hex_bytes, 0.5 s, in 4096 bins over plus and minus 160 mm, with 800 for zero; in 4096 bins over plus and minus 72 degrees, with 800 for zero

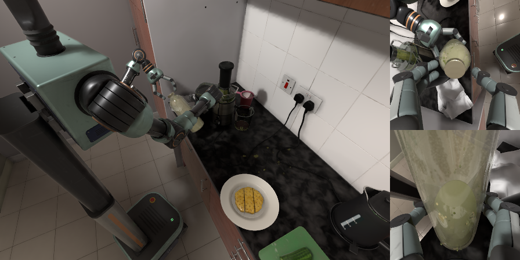R -65 736 797, -58 79 19, 40 8 91, 82, tips 0 -51 145, 12 47 147, -12 47 147. L -168 605 852, 58 75 -32, -81 50 -31, 63, tips 0 40 145, 12 -39 147, -12 -39 146. Camera 1770, -3 73 68, 100 4 0

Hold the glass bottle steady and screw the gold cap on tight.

7FD7FE7FE80080080077D8008008008008008008008008007FC80D8688037FC7F4A208007BA800800854801800854801
